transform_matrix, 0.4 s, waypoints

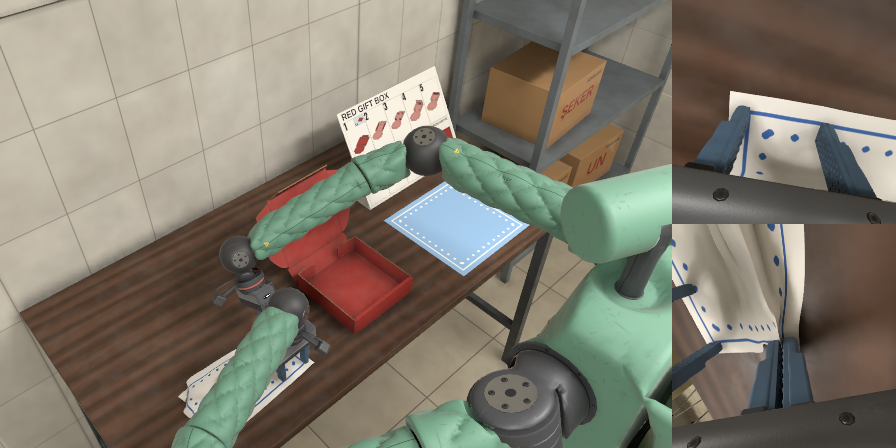R 693 250 22, -48 1 -87, 87 -3 -48, 2. L 582 279 13, 0 0 -100, -2 100 0, 59. Base. Camera -81 777 1214, 53 -51 -68, -70 -72 0
right matrix: 0.033 0.874 -0.485 0.693 0.999 -0.030 0.013 0.250 -0.003 -0.485 -0.875 0.022; gripper: 0.002
left matrix: -1.000 -0.021 0.000 0.582 -0.021 1.000 0.000 0.279 0.000 0.000 -1.000 0.013; gripper: 0.059
base: 0.000 0.000 0.000

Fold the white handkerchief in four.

right matrix: 0.032 0.897 -0.441 0.703 0.999 -0.029 0.014 0.249 0.000 -0.441 -0.897 0.023; gripper: 0.005
left matrix: -1.000 -0.021 0.000 0.582 -0.021 1.000 0.001 0.279 0.000 0.001 -1.000 0.008
base: 0.000 0.000 0.001
